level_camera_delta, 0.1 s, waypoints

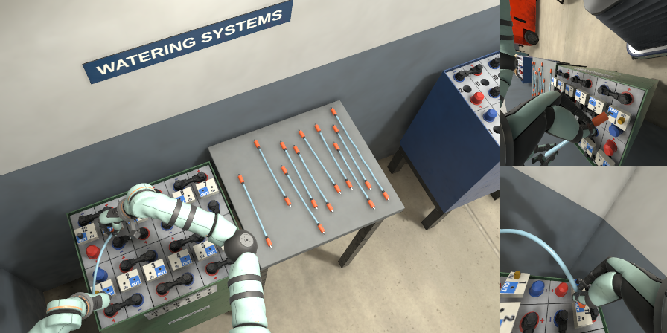R -373 1352 449, -11 96 -24, -98 -6 20, 0, tips 12 31 105, 13 47 106, 6 37 52. L -398 1353 267, -45 80 39, -89 -39 -23, 0, tips 14 -31 105, 14 -47 105, 5 -38 52. Base. Camera 2394, 2 90 44, 100 -2 0

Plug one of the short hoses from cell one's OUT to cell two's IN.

R512500495494507501500t505532484i507470483m500500500 L498501497507504503500t501477490i503521490 B500500500
